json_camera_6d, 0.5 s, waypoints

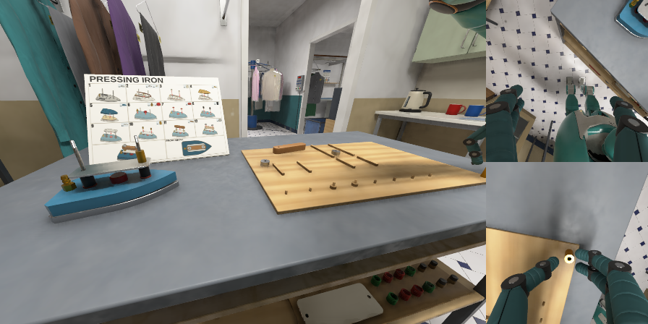R 629 0 409, 0 92 39, 43 35 -83, 24, tips 0 -21 146, 12 20 146, -12 20 147. L -277 -62 -103, 0 92 39, 62 -31 72, 126, tips 0 75 145, 12 -74 147, -12 -74 147. Base. Head -52 23. Camera 210, 0 -92 -39
{"right": {"position": [0.629, 0.000, 0.409], "rotation": [0.902, -0.167, 0.399, 0.432, 0.352, -0.830], "gripper": 0.024, "thumb": [0.000, -0.021, 0.146], "index": [0.012, 0.020, 0.146], "middle": [-0.012, 0.020, 0.147]}, "left": {"position": [-0.277, -0.062, -0.103], "rotation": [-0.784, -0.240, 0.573, 0.621, -0.310, 0.720], "gripper": 0.126, "thumb": [0.000, 0.075, 0.145], "index": [0.012, -0.074, 0.147], "middle": [-0.012, -0.074, 0.147]}, "base": [0.000, 0.000, 0.000], "head": [-0.901, 0.401]}

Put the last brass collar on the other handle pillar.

{"right": {"position": [0.628, 0.020, 0.417], "rotation": [0.898, -0.166, 0.407, 0.440, 0.351, -0.827], "gripper": 0.024, "thumb": [0.000, -0.021, 0.146], "index": [0.012, 0.020, 0.146], "middle": [-0.012, 0.020, 0.147]}, "left": {"position": [-0.277, -0.062, -0.103], "rotation": [-0.783, -0.243, 0.572, 0.621, -0.306, 0.721], "gripper": 0.126, "thumb": [0.000, 0.075, 0.145], "index": [0.012, -0.074, 0.147], "middle": [-0.012, -0.074, 0.147]}, "base": [0.000, 0.000, 0.000], "head": [-0.899, 0.400]}
